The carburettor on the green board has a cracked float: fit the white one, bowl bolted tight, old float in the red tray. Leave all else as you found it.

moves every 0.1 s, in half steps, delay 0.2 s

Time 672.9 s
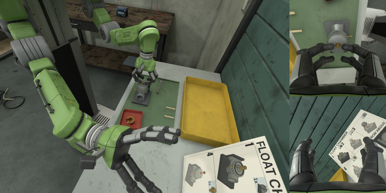C546 R514575271589489457483580443126t518426647i518574647m482574647r482426647e409566356 L505619388500600500403500524016t518516630i518484631m482484630r482516631e456580442

L494498501500472500500
hold
L499500502500500500500
hold
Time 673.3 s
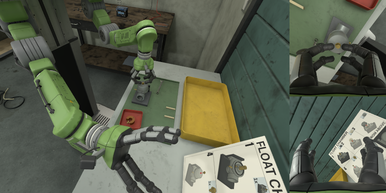C546 R514575270589489457482580443126t518426647i518574647m482574647r482426647e409567356 L503619388500600500402500481016t518516630i518484631m482484630r482516631e455582442

hold
L499498502500502500500t500497500i500503500m500503500r500497500
L499498502500504500500t500495500i500505500m500505500r500495500
L500500503500508500500i500505500r500495500
L500500503500510500500t500496500i500505500m500505500r500495500
L502500504500514500500t500501500i500500499m500505500r500495500
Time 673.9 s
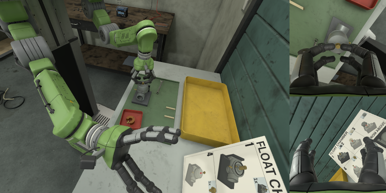C546 R514575270589489457482580443126t518426647i518574647m482574647r482426647e409567356 L503619388500600500401500483009t518512631i518487631m482487631r482513631e455582442

L502500504500520500500i500500499m500505500r500495500
L505500504500534500500m500505500r500495500
L507498500498552499500t500497499i500506498m500503498r500497498
L511498498500580500500t500493496i500511495m500507494r500493494
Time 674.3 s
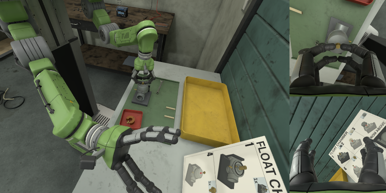C546 R514575270589489457482580443126t518426647i518574647m482574647r482426647e409567356 L504619388500600500400500495010t518513631i518487631m482493631r482507631e455581442

L514498495500604500500t500490495i500514493m500511492r500489492
L515498494500616500500t500492495i500513493m500509494r500491494
L512498491498618499500t500495497i500508495m500505497r500495497
L510498487500618500500t500496498i500507497m500503499r500497499
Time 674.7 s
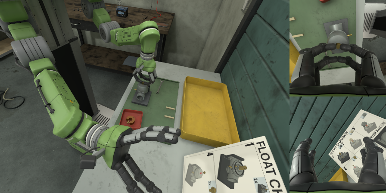C546 R514575271589489457482580443126t518426647i518574647m482574647r482426647e409567356 L507619387500600500415499553007t518512631i518489631m482494629r482506629e456579441

L507498485500618500500
Re501502498 L504498485500618500500e504472491
L499498484498618499500
L497498485498618499500
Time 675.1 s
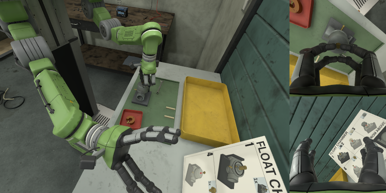C546 R514575270589489457482580443126t518426647i518574647m482574647r482426647e409567356 L509619384500600500484500599007t518512631i518489631m482494630r482506630e458575439

L492498487500618500500
L490498487500618500500
L486498489500618500500
L485498493500618500500
